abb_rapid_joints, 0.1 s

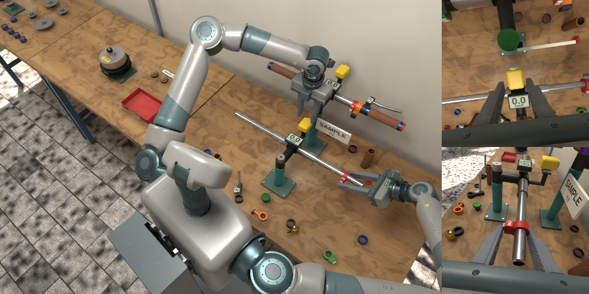R joints 90 59 -102 102 -35 53 -80, 558 -168 164, -10 84 -53, 99 12 0, 50. L joints 124 19 -115 92 -58 78 70, 606 65 289, 1 0 -100, 13 -99 0, 44. Torso joints 716. Base. Camera -110 -372 1279, 34 47 -82, 73 -68 -9
T_ROB_R: MoveAbsJ [89.8,58.8,-101.7,102.5,-34.5,52.5,-79.6], vmax, fine, tool0;
T_ROB_R: g_MoveTo 50.2;
T_ROB_L: MoveAbsJ [124.2,18.9,-115.1,92.3,-58.1,77.6,70.3], vmax, fine, tool0;
T_ROB_L: g_MoveTo 43.9;
Set_torso [715.8];
Set_base [0.0,0.0,0.0];

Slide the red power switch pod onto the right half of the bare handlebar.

T_ROB_R: MoveAbsJ [90.0,55.4,-102.1,105.7,-36.7,46.8,-75.1], vmax, fine, tool0;
T_ROB_R: g_MoveTo 40.4;
